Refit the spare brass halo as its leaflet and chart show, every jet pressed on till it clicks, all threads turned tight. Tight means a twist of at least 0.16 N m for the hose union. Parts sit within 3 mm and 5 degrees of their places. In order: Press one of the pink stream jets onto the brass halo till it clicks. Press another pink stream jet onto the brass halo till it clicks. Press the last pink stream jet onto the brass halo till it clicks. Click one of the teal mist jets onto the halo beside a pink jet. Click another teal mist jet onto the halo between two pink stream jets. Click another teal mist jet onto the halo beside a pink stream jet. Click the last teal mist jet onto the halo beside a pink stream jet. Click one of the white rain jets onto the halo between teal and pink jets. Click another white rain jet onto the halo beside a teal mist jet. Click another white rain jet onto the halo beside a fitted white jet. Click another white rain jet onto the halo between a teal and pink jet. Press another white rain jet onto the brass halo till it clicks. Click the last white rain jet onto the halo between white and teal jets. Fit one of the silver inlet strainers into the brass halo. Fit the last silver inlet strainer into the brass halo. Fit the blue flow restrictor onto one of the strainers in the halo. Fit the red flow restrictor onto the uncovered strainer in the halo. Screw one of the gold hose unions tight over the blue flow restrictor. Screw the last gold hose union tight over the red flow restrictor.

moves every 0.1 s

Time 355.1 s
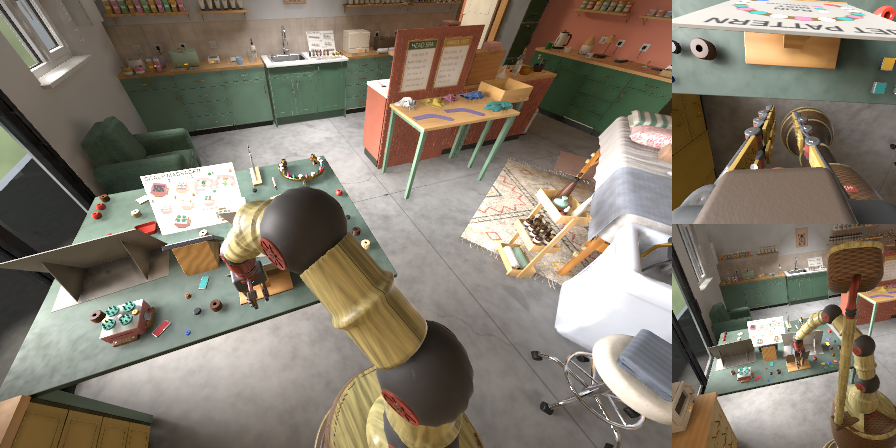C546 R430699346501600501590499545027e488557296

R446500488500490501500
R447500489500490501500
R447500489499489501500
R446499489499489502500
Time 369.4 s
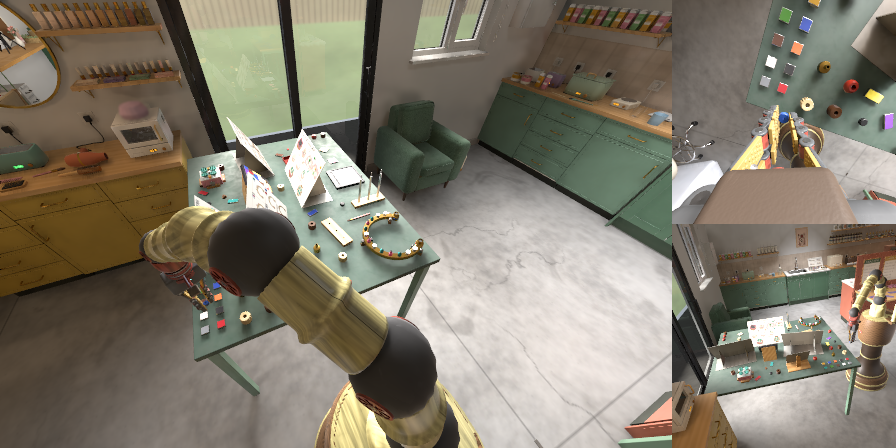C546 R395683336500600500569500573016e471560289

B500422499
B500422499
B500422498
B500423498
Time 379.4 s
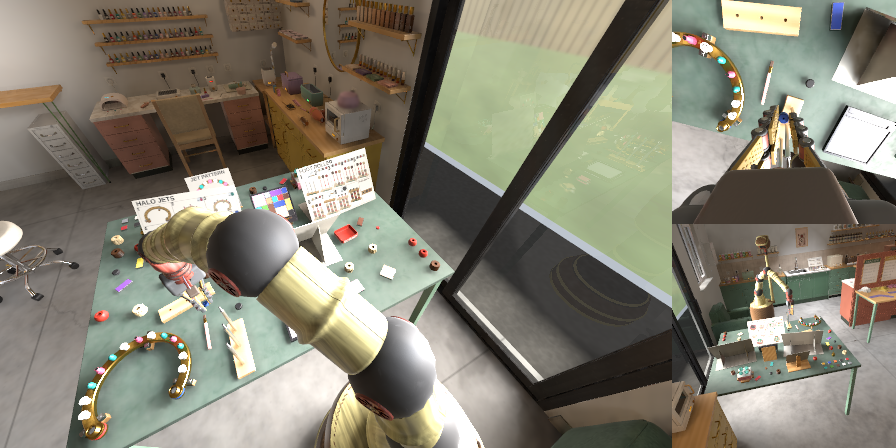C546 R394683335500600500569501573016e474561290

B505478499
B503486500
hold
hold
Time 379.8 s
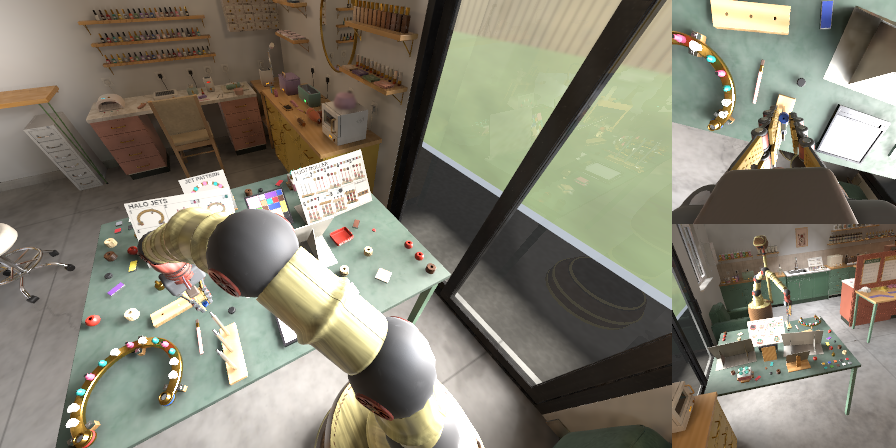C546 R394683335500600500569501573016e473561290

hold
R502485498 B500500500
R501472495500499500500
R494467481500496500500
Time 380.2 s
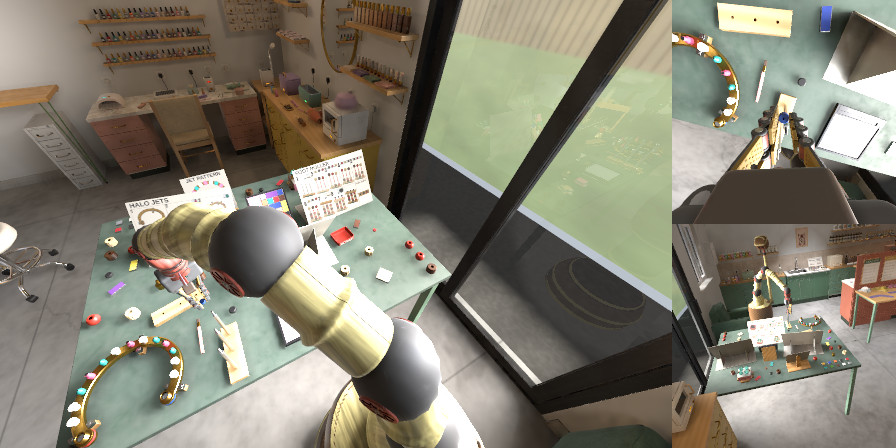C546 R394676334500600500568500573016e477558289

R487476465500494500500
R480486454501492500500
R478494450500491500500
R479499450499491500500
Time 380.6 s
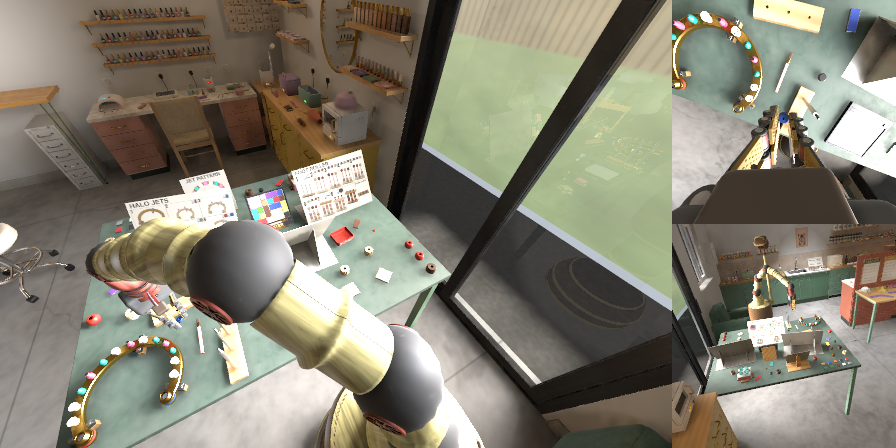C546 R386671318500600501560499580016e475556281

R479499451499491500500
R480498451499491500500
R480499451500491501500
R481506452500491501500
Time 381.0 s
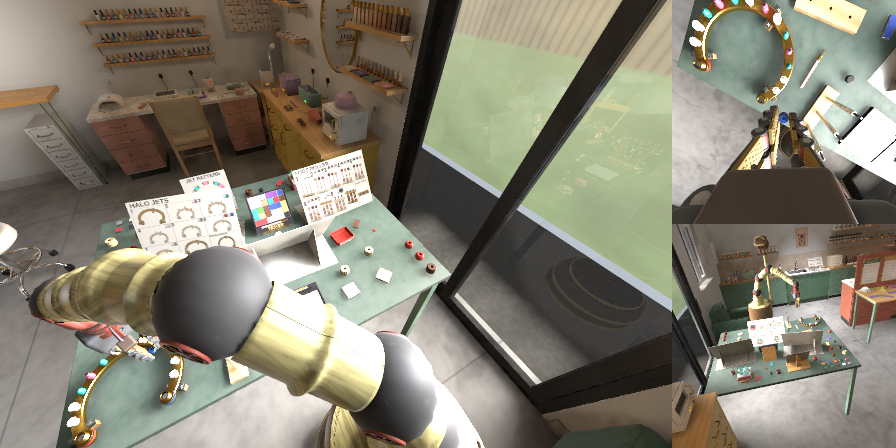C546 R377671298500600501549499587016e470557273

R482515455499491500500
R486529466499493500500
R491542478499496501500
R496550490
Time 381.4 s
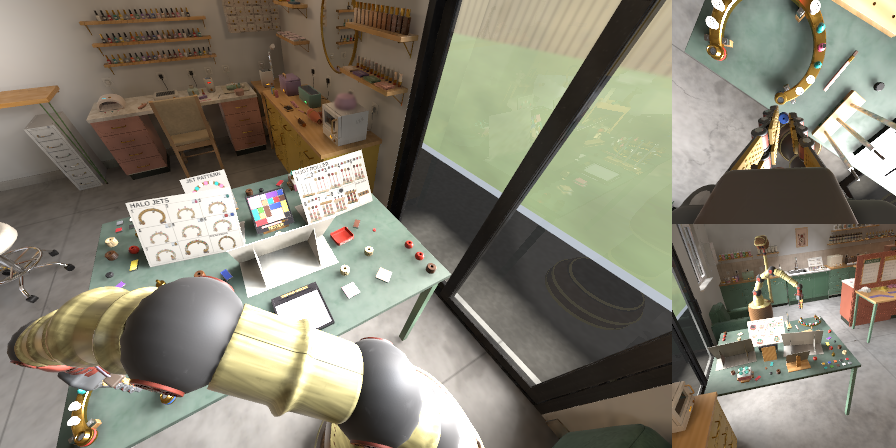C546 R371683283501600500540499592016e463564269

R500550497
R502544500500500501500
R502536500
R502524500
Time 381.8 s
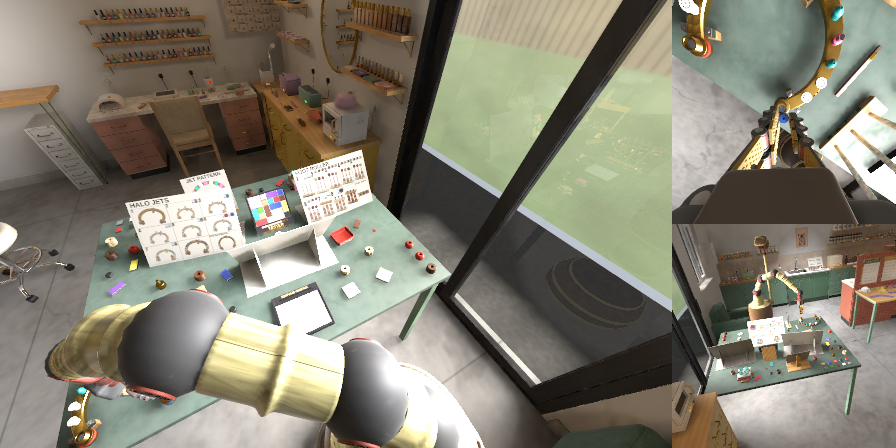C546 R370704282500600500540500592016e456573269

R502516500
R502508500
R501504500
R501501500
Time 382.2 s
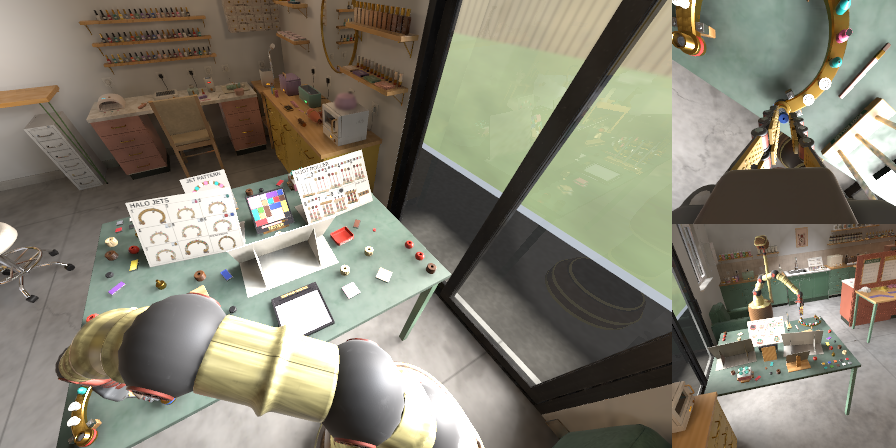C546 R370708282500600500540500592016e454575269

hold
hold
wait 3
R503506497
R504514494
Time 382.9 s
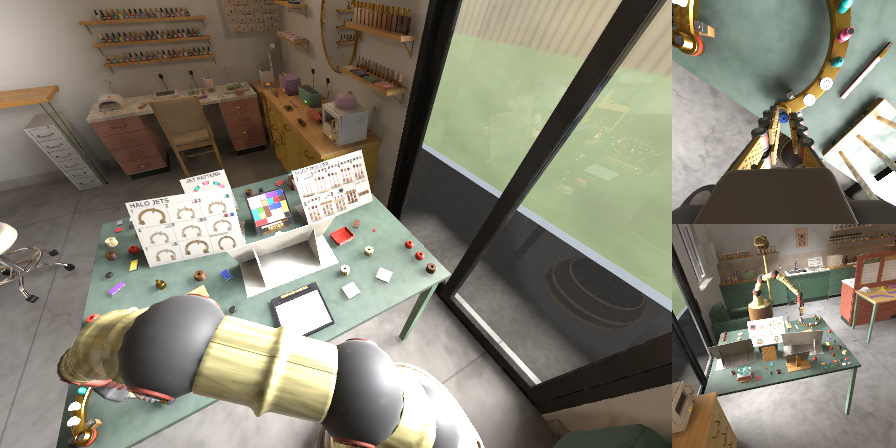C546 R370710282500600500540500592016e454576269

R504517494
R502512497
R502507499
R502505500
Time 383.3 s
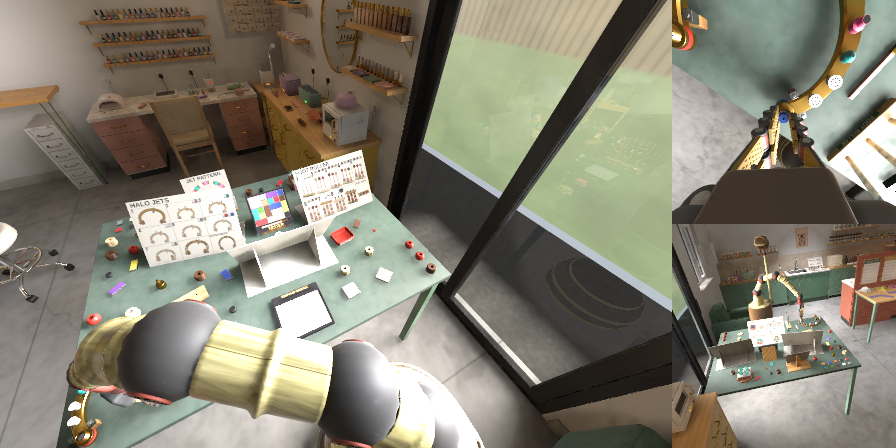C546 R371716281500600500540500592016e452579269

R502503500
R501503500
R501501499
hold
hold
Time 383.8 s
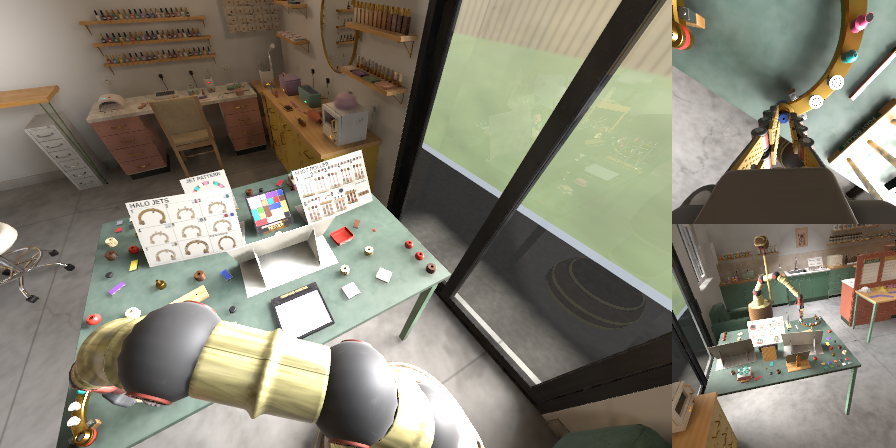C546 R371717281500600500540500592016e451580269

R502500499500500500512
hold
hold
hold
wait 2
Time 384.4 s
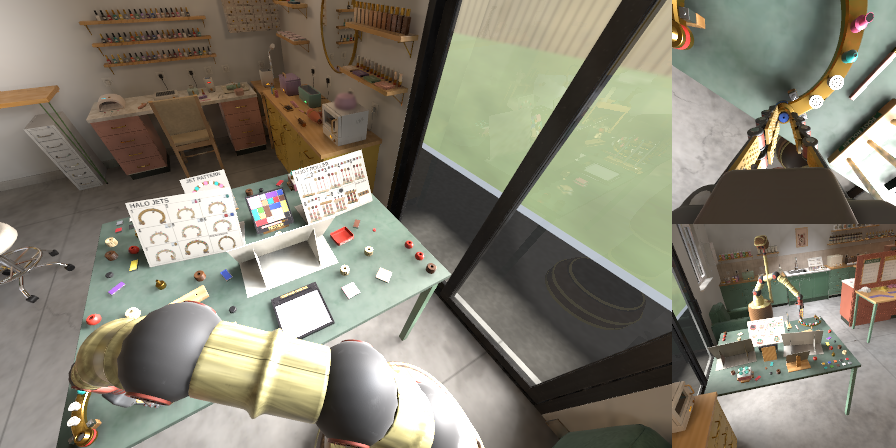C546 R371717281500600500540500592022e451580269

hold
hold
R502493500
R502480500
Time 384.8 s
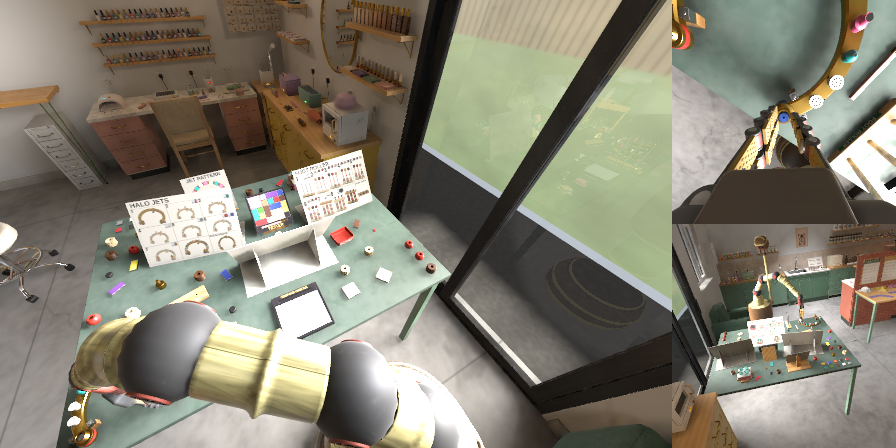C546 R371717281500600500540500592027e452580269

R501463500
R502449499
R502443499
R501441499
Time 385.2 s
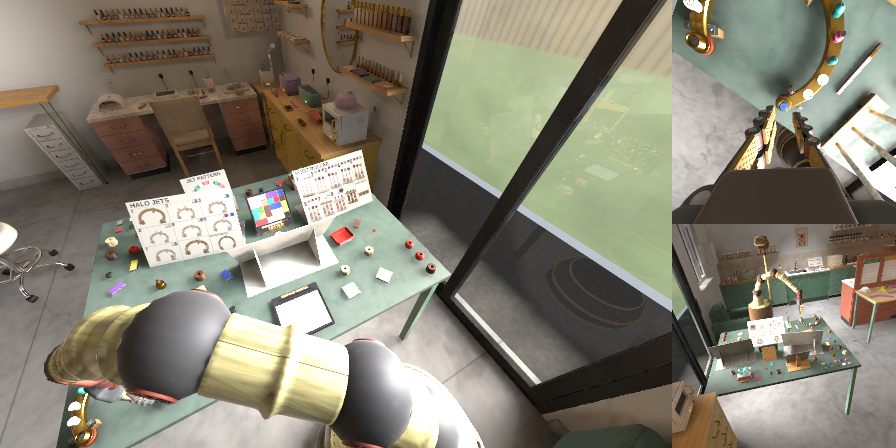C546 R371699281500600500540500592028e459570268

R502441500
R503441502
R507442506500501500500
R513444512500503500500
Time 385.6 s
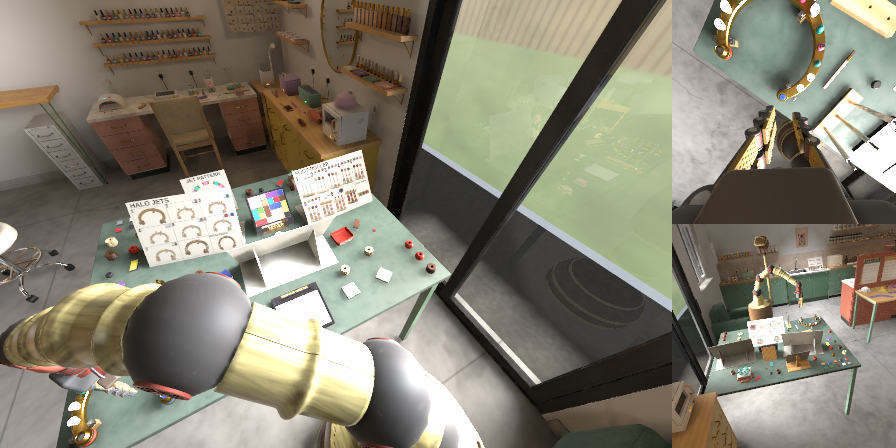C546 R372675282499600500540500592028e467559267

R521450520500505499500
R529460528500506499500
R535472534500507499500
R539483538500508500500
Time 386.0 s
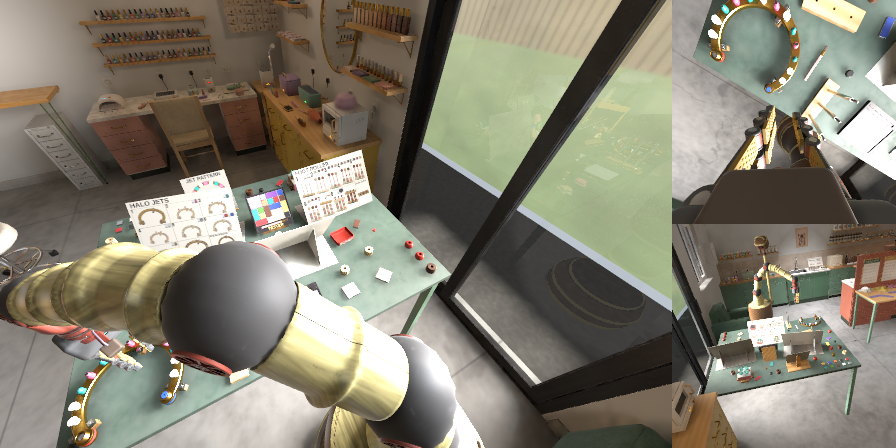C546 R381659291499600500546500589028e479550270

R541491540500509500500
R542496541500509499500
R542498541500509499500
R542499541501509499500
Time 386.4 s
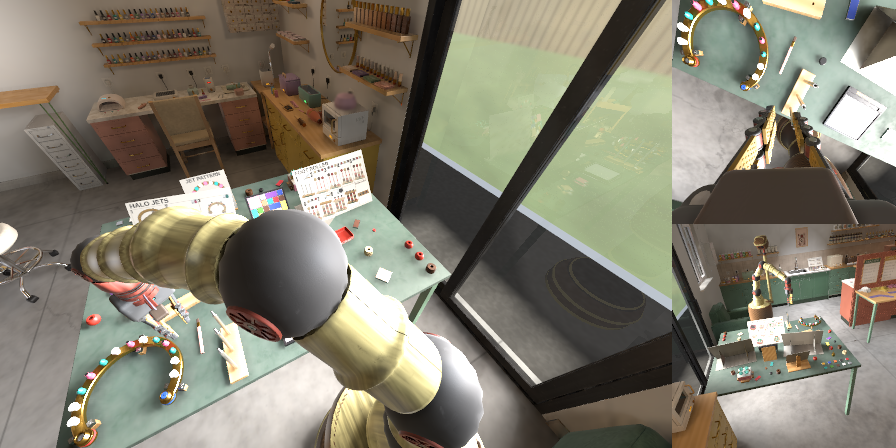C546 R399656310499600499558501581028e490545274

R542499540501509499500
R542499540501509499500
R542498541501509499500
R541498541501509499500
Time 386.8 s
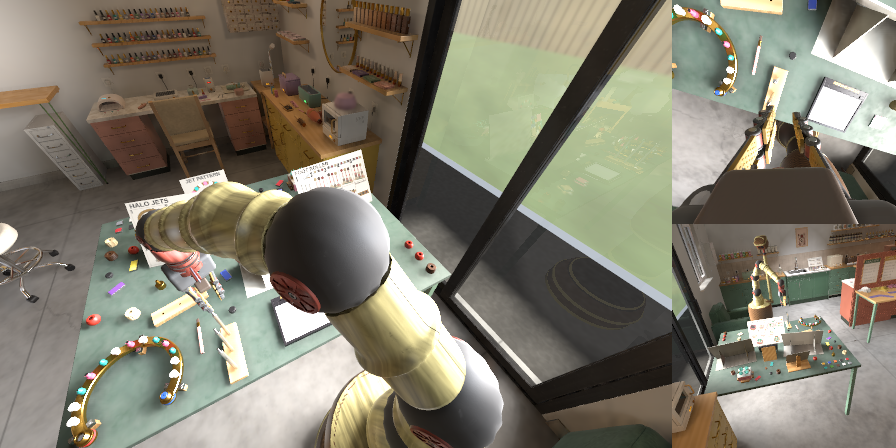C546 R414656324500600500567501574028e499542278

R541499541500509500500
R542499541500509500500
R542498541501509499500
R542499540501509499500
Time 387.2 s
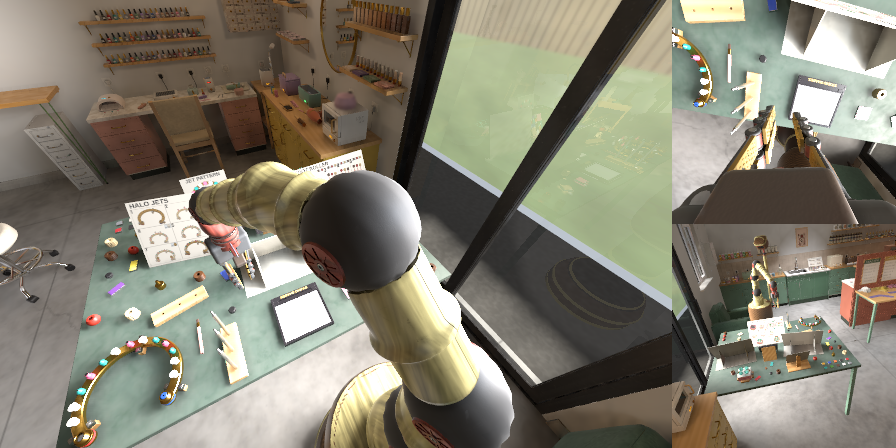C546 R433656344499600499578501563028e505541282

R541499540501509499500
R542499541501508499500
R542498541501508499500
R542498541501509500500
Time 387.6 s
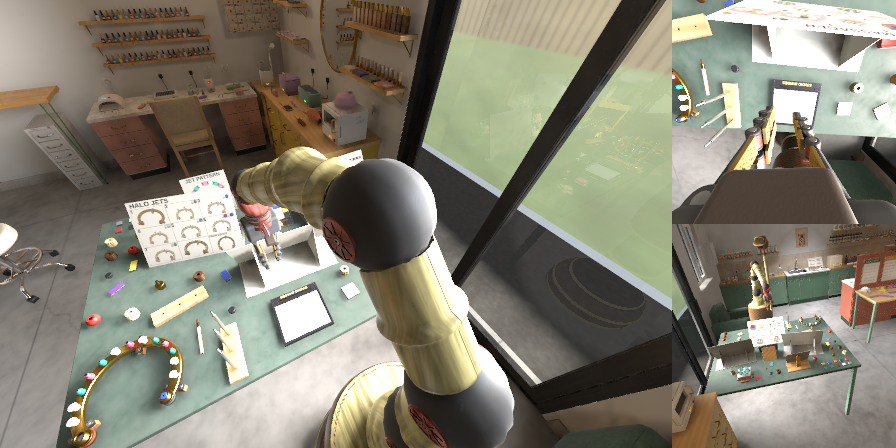C546 R450656361500600499585501553028e510541287

R541498541501509500500
R541499541501509499500
R541499541501509499500
R542499540501509499500
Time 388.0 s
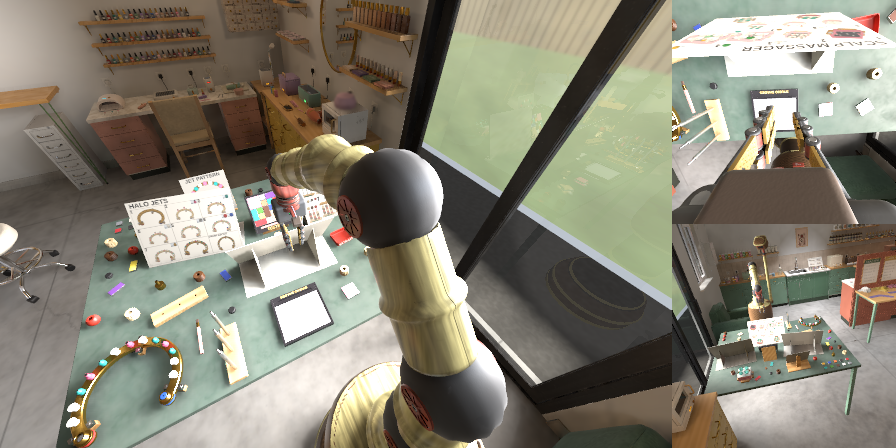C546 R464656376499600500590501543028e514543295

R542498540501509499500
R542498540501509499500
R541498541501509500500
R541499541500508500500
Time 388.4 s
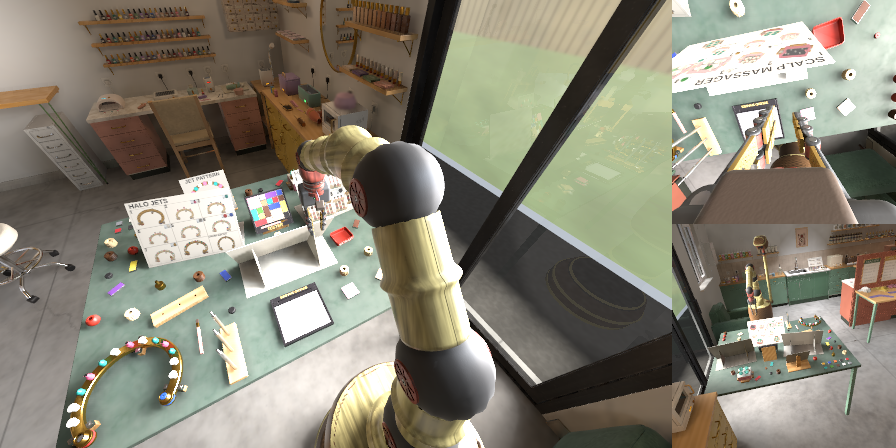C546 R483656395499600500596501529028e518546304

R541499541500508499500
R542499541501509499500
R541498540501509499500
R541498539501509500500
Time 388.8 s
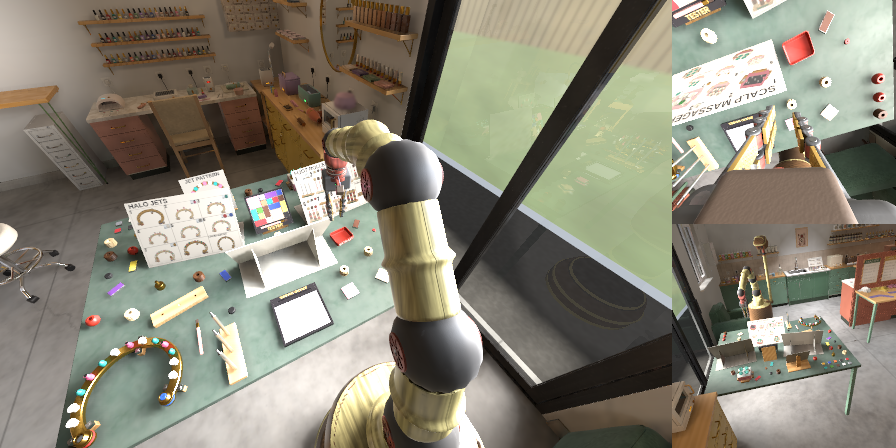C546 R498656410500600499598501518028e523552315

R541498540501509500500
R541499540501509499500
R540499540501509499500
R540499540501509499500
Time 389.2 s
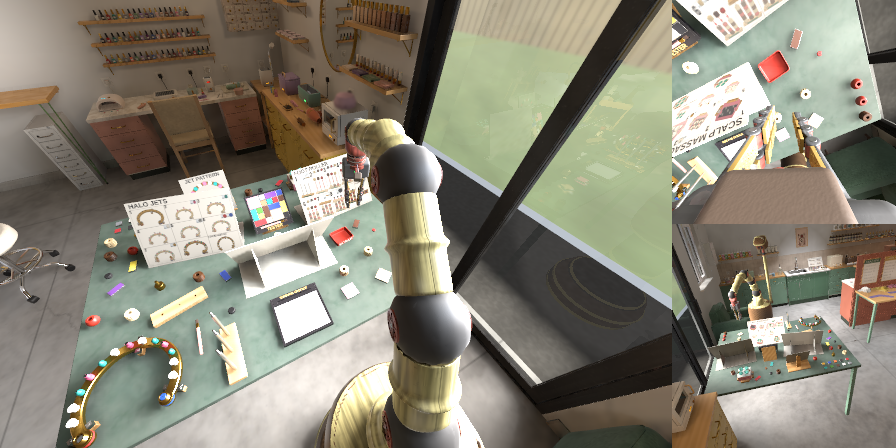C546 R517656429500600499600500503028e528560328

R540499539501509500500
R540500539501508500500
R539504539501508499500
R538512538501508499500
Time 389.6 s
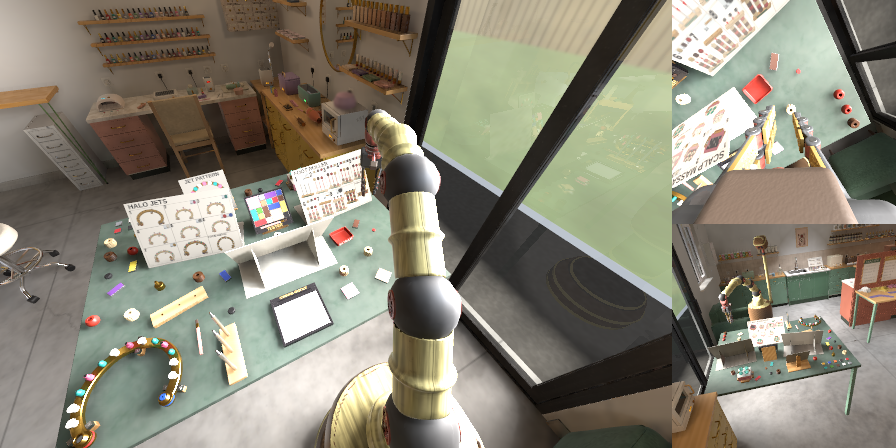C546 R534657446499600499600500491028e536574342

R533523534501508499500
R528533528501507500500
R521543521501505500500
R514550513501503499500
